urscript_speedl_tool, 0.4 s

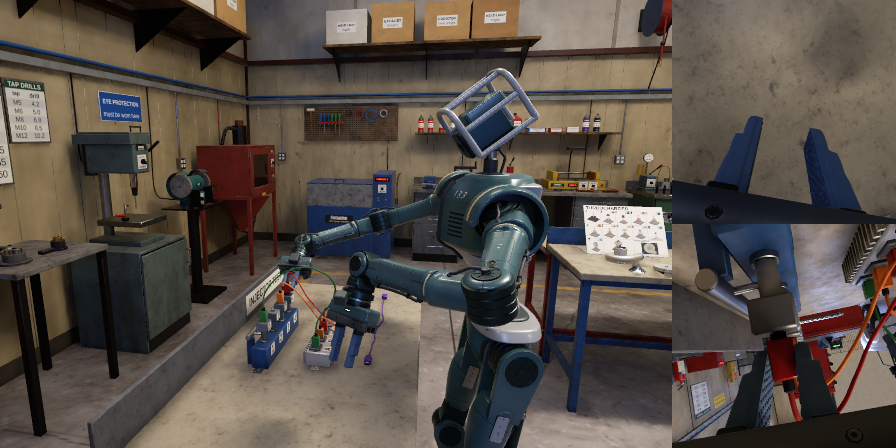R -157 480 1360, -19 46 -87, 98 1 -21, 19. L 13 475 876, -26 93 -27, -73 -1 69, 35. Base. Camera 628, 0 20 98, 100 0 0

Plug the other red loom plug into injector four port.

speedl(in_tool([0.011, 0.000, 0.009, 0.00, 0.00, 0.00]), a=5) # right
rq_move(255) # right
speedl(in_tool([0.000, 0.000, 0.000, 0.00, 0.00, 0.00]), a=5) # left
rq_move(174) # left
set_base([0.000, 0.000, 0.000])
